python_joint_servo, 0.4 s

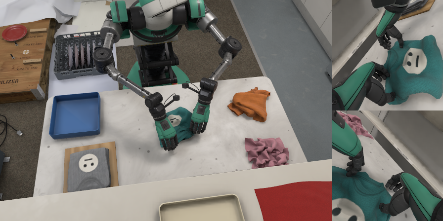R joints 114 23 -90 64 70 -51 30, 788 -64 26, 11 4 -99, 95 30 11, 47, tips 15 16 125, 21 78 125, 4 79 125, -13 79 122, -27 81 110. L joints 100 29 -67 77 65 -67 15, 724 72 19, 0 1 -100, -87 50 0, 45, tips 15 -17 124, 21 -77 125, 4 -77 126, -12 -77 122, -28 -79 109. Torso joints 61. Base. Camera 1276 -202 1093, -52 12 -85, 20 98 2
right.servo_j([1.996, 0.401, -1.573, 1.109, 1.225, -0.888, 0.529])
right.gripper.move(0.047)
right.move_thumb(0.015, 0.016, 0.125)
right.move_index(0.021, 0.078, 0.125)
right.move_middle(0.004, 0.079, 0.125)
right.move_ring(-0.013, 0.079, 0.122)
right.move_little(-0.027, 0.081, 0.110)
left.servo_j([1.744, 0.500, -1.166, 1.340, 1.126, -1.170, 0.256])
left.gripper.move(0.045)
left.move_thumb(0.015, -0.017, 0.124)
left.move_index(0.021, -0.077, 0.125)
left.move_middle(0.004, -0.077, 0.126)
left.move_ring(-0.012, -0.077, 0.122)
left.move_little(-0.028, -0.079, 0.109)
torso.move(0.061)
base.move(0.000, 0.000, 0.000)

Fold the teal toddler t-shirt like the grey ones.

right.servo_j([1.995, 0.401, -1.574, 1.108, 1.224, -0.885, 0.528])
right.gripper.move(0.049)
right.move_thumb(0.015, 0.014, 0.124)
right.move_middle(0.004, 0.078, 0.125)
right.move_ring(-0.012, 0.079, 0.122)
right.move_little(-0.027, 0.080, 0.110)
left.servo_j([1.738, 0.498, -1.167, 1.335, 1.122, -1.164, 0.254])
left.gripper.move(0.046)
left.move_index(0.021, -0.077, 0.126)
